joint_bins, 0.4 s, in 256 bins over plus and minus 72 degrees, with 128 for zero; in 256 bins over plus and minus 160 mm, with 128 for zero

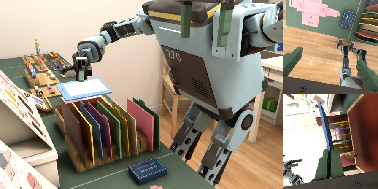R joints 72 72 -71 114 -13 29 -20, 459 -182 156, 30 94 -15, 4 -17 -98, 4. L joints 20 118 38 117 -49 102 -138, 329 353 402, 0 0 -100, 0 -100 0, 110. Torso joints 424. Base. Camera 738 810 506, -45 -81 -38, -87 49 0

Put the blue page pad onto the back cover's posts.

120 126 131 126 134 127 122 0 128 128 128 128 128 128 128 255 128 128 128 128
